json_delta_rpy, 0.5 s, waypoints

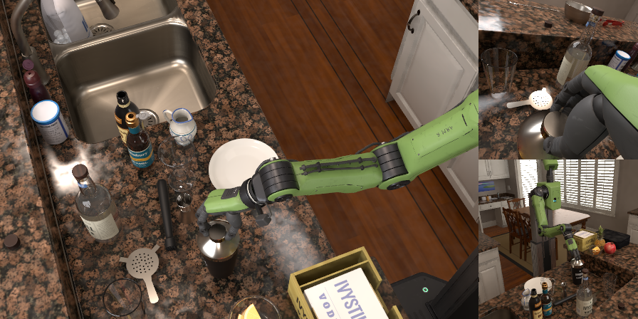R 647 -281 1121, 21 19 -96, 76 -65 4, 33, tips 15 23 124, 24 70 125, 6 71 125, -10 43 56. Camera 788 259 2318, -18 -50 -85, -93 36 -1

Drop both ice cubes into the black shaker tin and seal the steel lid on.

{"arm": {"position": {"x": -1.0, "y": -0.5, "z": -19.3}, "rotation": {"roll": 0.0, "pitch": 0.1, "yaw": 0.5}, "grip": 0.19, "thumb": {"thumb_x": 2.6, "thumb_y": 33.0, "thumb_z": -12.0}, "index": {"index_x": -2.3, "index_y": -16.3, "index_z": -4.5}, "middle": {"middle_x": -0.3, "middle_y": -17.1, "middle_z": -6.7}, "ring": {"ring_x": 0.0, "ring_y": 0.1, "ring_z": 0.0}}}
